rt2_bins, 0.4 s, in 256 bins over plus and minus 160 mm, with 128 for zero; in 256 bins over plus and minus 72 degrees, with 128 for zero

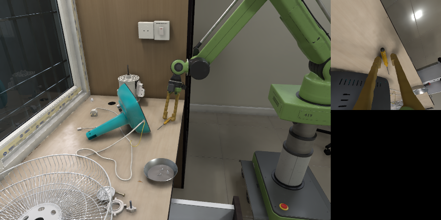R 222 -764 25, 32 -13 -94, 37 93 0, 30. Camera 1252 -644 606, -88 -12 -46, -13 99 0

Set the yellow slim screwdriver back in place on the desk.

0 124 148 187 128 128 128 96
